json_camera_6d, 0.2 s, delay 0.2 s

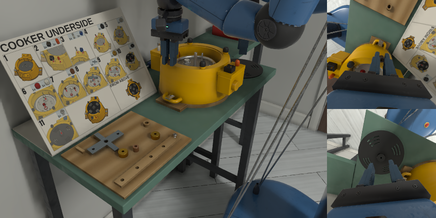R 300 -229 1180, 0 84 54, -12 54 -83, 42. L 18 -144 916, 0 84 54, -89 -24 38, 14. Base. Camera 520, 0 -84 -54
{"right": {"position": [0.300, -0.229, 1.180], "rotation": [0.993, 0.063, -0.099, -0.117, 0.540, -0.833], "gripper": 0.042}, "left": {"position": [0.018, -0.144, 0.916], "rotation": [-0.449, 0.480, -0.753, -0.893, -0.241, 0.379], "gripper": 0.014}, "base": [0.000, 0.000, 0.000]}

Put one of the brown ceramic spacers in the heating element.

{"right": {"position": [0.300, -0.229, 1.180], "rotation": [0.993, 0.063, -0.099, -0.117, 0.540, -0.834], "gripper": 0.042}, "left": {"position": [0.079, -0.193, 0.972], "rotation": [-0.535, 0.461, -0.708, -0.845, -0.286, 0.452], "gripper": 0.000}, "base": [0.000, 0.000, 0.000]}
